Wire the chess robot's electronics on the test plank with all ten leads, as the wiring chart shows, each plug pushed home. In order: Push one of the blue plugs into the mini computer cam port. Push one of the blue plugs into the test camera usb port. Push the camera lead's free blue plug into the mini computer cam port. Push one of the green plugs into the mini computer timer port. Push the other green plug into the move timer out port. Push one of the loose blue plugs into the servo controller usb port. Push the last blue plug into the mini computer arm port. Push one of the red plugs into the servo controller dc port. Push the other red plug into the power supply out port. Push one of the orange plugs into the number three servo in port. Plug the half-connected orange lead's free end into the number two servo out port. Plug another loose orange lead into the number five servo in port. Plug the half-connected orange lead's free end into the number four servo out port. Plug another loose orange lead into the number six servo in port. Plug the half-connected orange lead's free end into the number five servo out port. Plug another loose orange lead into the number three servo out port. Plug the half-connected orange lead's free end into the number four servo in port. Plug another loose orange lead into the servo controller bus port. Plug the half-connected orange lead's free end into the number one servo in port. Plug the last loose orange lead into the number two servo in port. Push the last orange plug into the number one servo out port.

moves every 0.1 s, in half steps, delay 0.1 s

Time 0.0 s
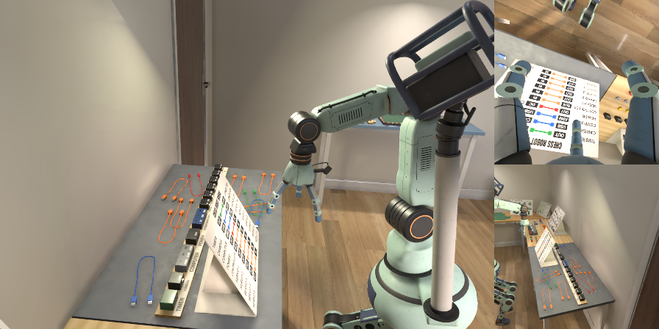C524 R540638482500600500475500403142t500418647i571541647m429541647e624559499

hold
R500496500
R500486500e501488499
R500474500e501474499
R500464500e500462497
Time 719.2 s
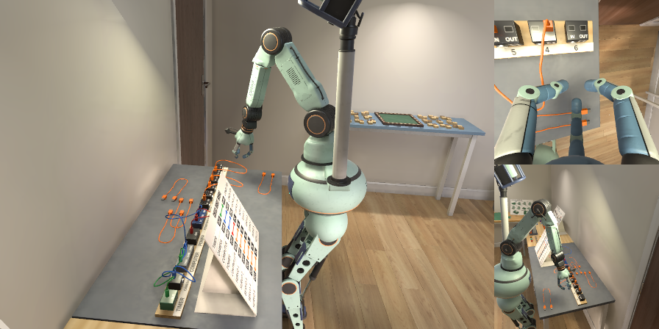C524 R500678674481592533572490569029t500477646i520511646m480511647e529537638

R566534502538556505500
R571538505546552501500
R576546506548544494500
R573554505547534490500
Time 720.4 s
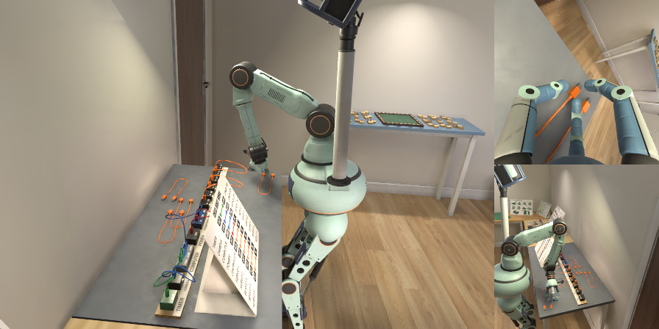C524 R523697677510565575593467517029t500477646i520511646m480511647e499571634

R510504506
R529512516500498500500
R533522519
R522526513
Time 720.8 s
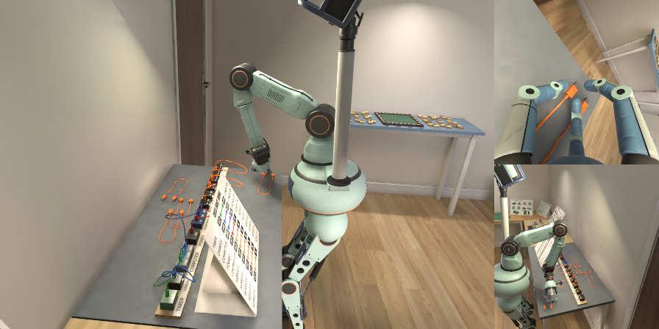C524 R528699679509565575593467518029t500477646i520511646m480511647e499575639

R510526506
R502524500
R500518498
R500508500
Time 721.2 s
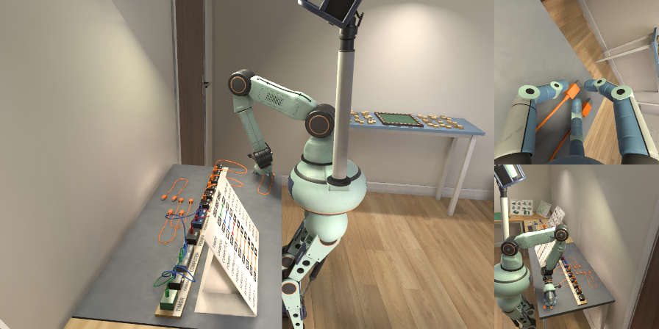C524 R529704680509565575593467517029t500477646i520511646m481511646e498581641

hold
Ri499500500m500499500
R500502500t500504499i495497498m505497498
hold
R500504500
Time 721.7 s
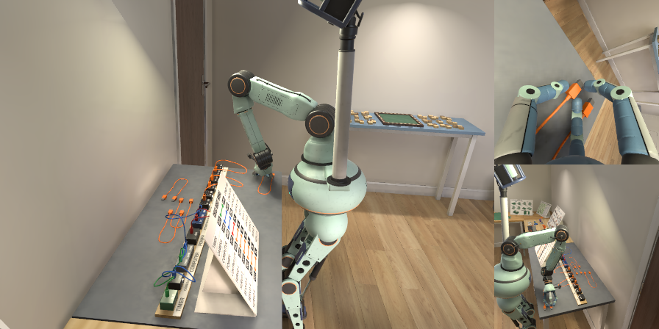C524 R529705680509565575593467518022t500480646i516509645m485510645e498582641

R500504500t500503499i497498499m503498499
hold
R500502500
Rt500499501i501500501m499499501
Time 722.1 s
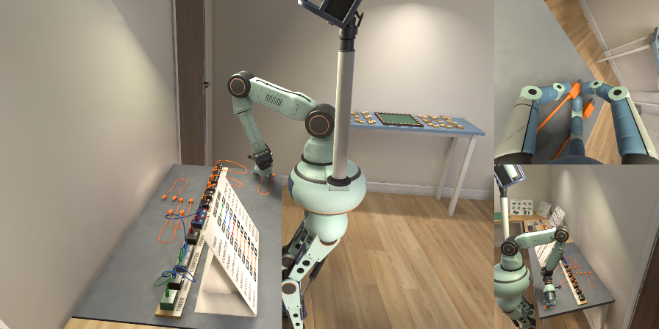C524 R529705680509565575593467518018t500482645i514508644m486509645e498582641

R500500500t500501500i499500500m501499500
Ri498499500m502498499
hold
Rt500499500i501501500m500499500
Rt500501500i501501500m501499500
R500502502
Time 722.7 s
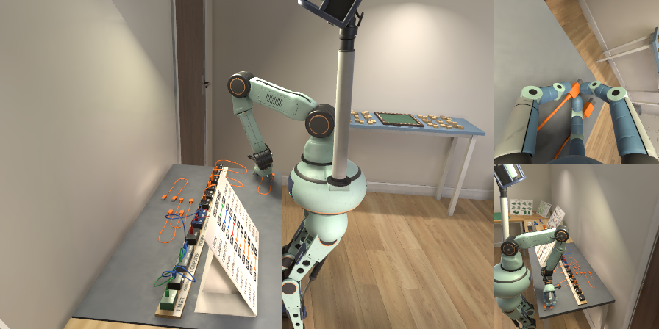C524 R529705680509565575593467518017t500482645i513508644m487509645e498582641

hold
Ri499499500m502498499
Rt500501500i498499500m503497499
Rt500502499i497498499m504496498
Rt500503499i497498499
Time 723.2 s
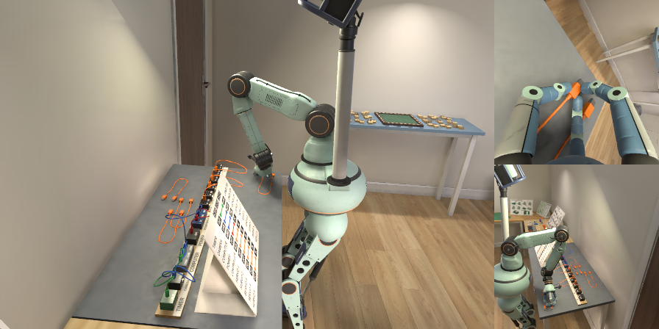C524 R529705680509565575593467518015t500483645i512507644m487509645e498582641

Rt500504499i497498498m505495497
Ri497498499
Ri498499499
Rt500505499i498499500m506494497
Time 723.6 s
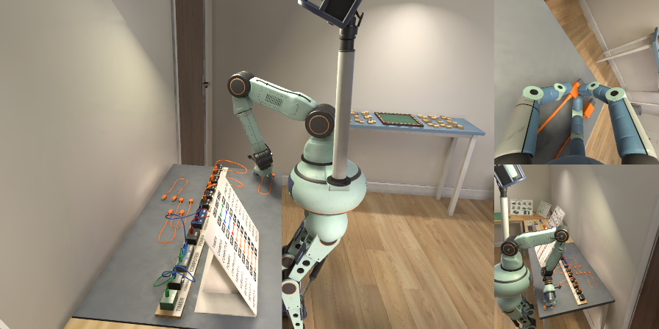C524 R529705680509565575593467518012t500483645i509505643m488509645e498582641

hold
Rt500505498i498499499
R500500500
R500480500498500500500t500505498m505492497
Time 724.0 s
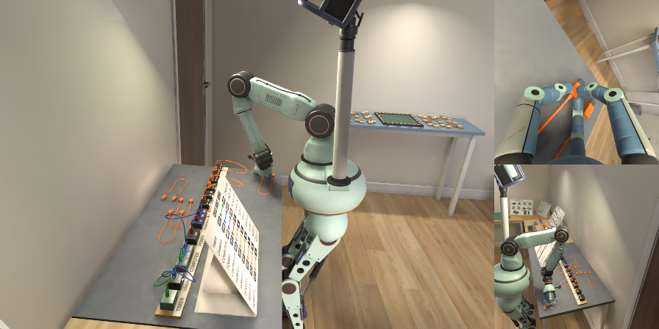C524 R529705680509565575593467518010t500484646i507504642m489509645e498582641

R496452501497500503500t500504499i502501501m503493498
R476442502482500509500t500501500i505503503m500495499
R450450504464496513500
R432460507452488514500t500503498i502501501
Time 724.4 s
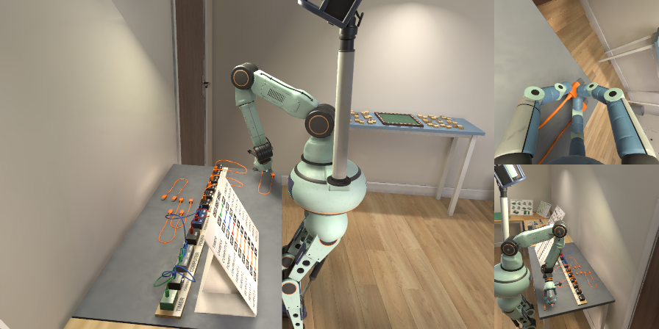C524 R525696680505573569594473521013t500483646i509506644m488508645e508562643

R425470506445478510500t500504498i499499500m503495498
R425476506444468506500t500505498i498498499m504495497
R430478507447460501500t500506498i497498499m506494497
R438480507454454497500i497498498m506494496
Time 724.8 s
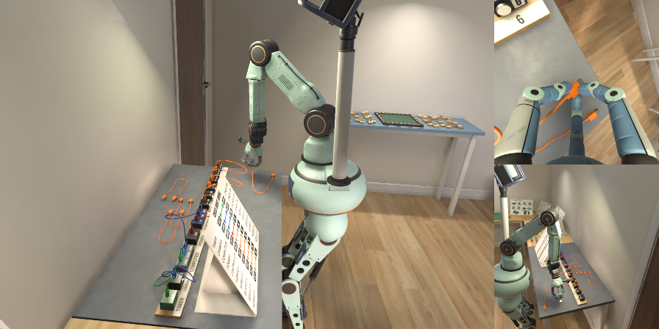C524 R509690680491593536589491546012t500483646i510505644m488508645e525546647

R442482508462452495500t500506497i497499498m507493496
R444484508465448490500t500506497m506493496
R444482508468446487500t500507497i498499499m506492496
R448486507471444484500i499499500
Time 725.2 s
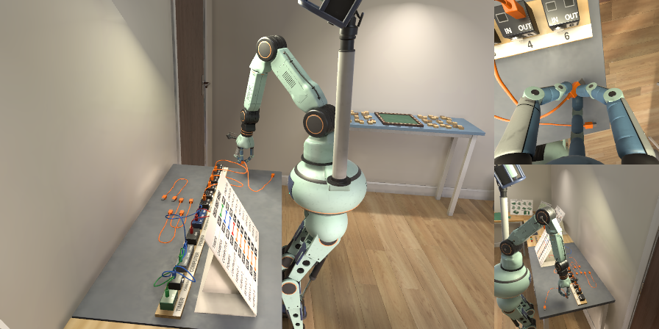C524 R497687681490599505565503576009t500483646i507504642m489508645e527546651

R450488504475442483500
R450488504479442482500
R450488504481444480500t500506498i501501501m505492497
R449490502484444477500t500505498m504492497
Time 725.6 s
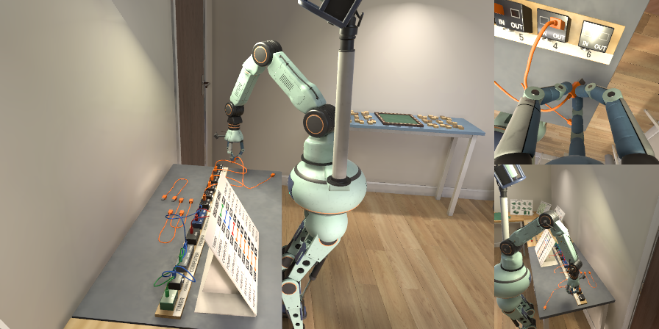C524 R487683681505599487528511595009t500484646i506503642m489508645e520554653

R447490503486444475500i502502501m503493497
R440488500489444474500i501501501m504492497
R438486499493444471500t500506497i500500499m505492496
R436494499495448470500t500507497i498499499m506491496
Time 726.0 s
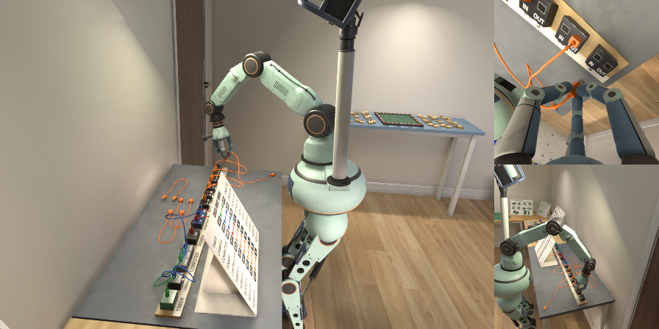C524 R475680681531594485490519598010t500483646i507505643m488508645e509568652

R434508500497454472500
R453528501499470480500
R479548499499486488500
R498544499
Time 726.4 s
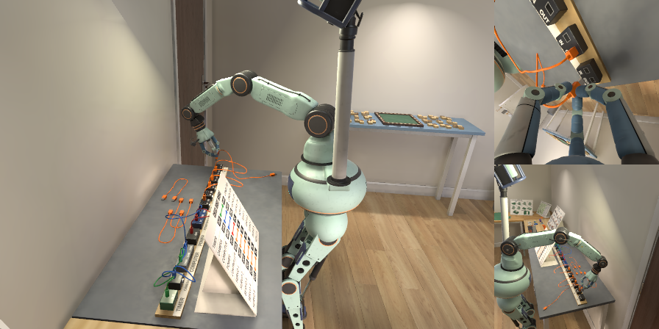C524 R464683682550586495466525591009t500483646i505504642m489508646e499589649

R502522500t500506498i501500501m504492497
R500504500t500504498i504502502m501494498
Rt500503499i505503503m501496499
Ri504502502
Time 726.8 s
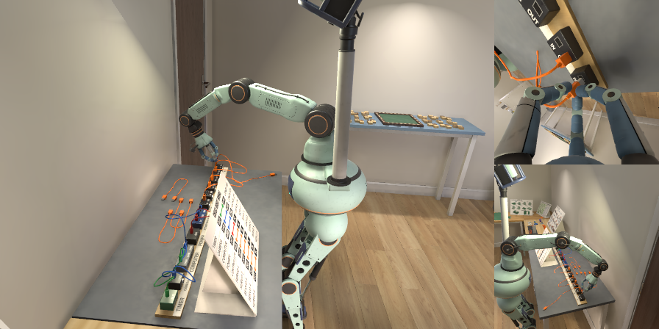C524 R465687682551586495466526590011t500483646i507504643m488508646e499591649

hold
hold
R500506502499502486500
R499510502498504474500
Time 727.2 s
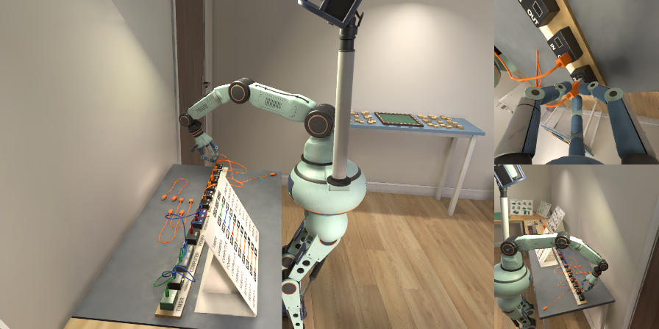C524 R465687682552585495466526590013t500483647i510506645m487508646e498595649

R497514503497504470500m503495498
R500510502498504474500t500505498i498499499m504494497
R506508499498502484500m505493496
R507504496t500506497i497498498m506493496
